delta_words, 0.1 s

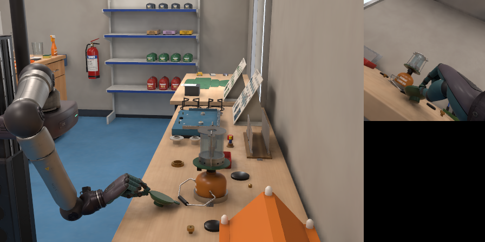R -119 574 1220, 90 38 22, 37 -93 8, 0, tips 15 40 123, 17 54 125, 6 45 63, -10 42 56, -22 41 51. Base. Camera 632, 0 27 96, 100 0 0

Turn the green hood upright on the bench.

R near 1t501510497i502489496m500500500r500502499l501499501 B500500500
